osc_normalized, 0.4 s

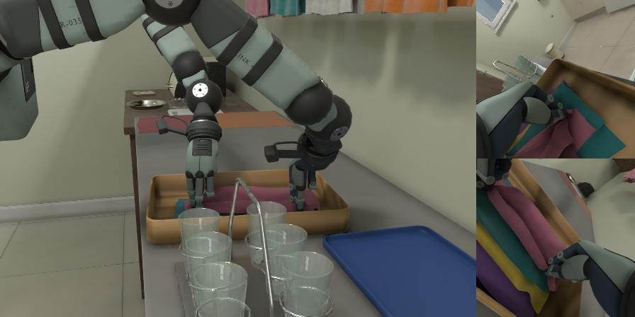R 573 -208 27, 0 -1 -100, 20 98 -1, 0, tips 14 35 106, 21 42 105, 5 41 107, -8 34 52. L 398 -151 26, -1 -1 -100, 27 96 -1, 0, tips 11 -33 105, 18 -35 103, 5 -41 107, -8 -34 51. Base. Camera 245 -889 342, 29 91 -29, 95 -30 0

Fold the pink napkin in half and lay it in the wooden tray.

[0.000, 0.001, 0.073, 0.000, 0.000, 0.000, 1.00, 0.000, 0.000, 0.000, 0.000, 0.000, 0.000, 0.000, 0.000, 0.000, 0.000, 0.000, -0.016, 0.001, 0.000, 0.072, 0.009, -0.010, -0.008, 1.00, 0.000, 0.000, 0.000, 0.000, 0.000, 0.000, 0.000, 0.000, 0.000, 0.000, -0.006, -0.015, 0.000, 0.000, 0.000]
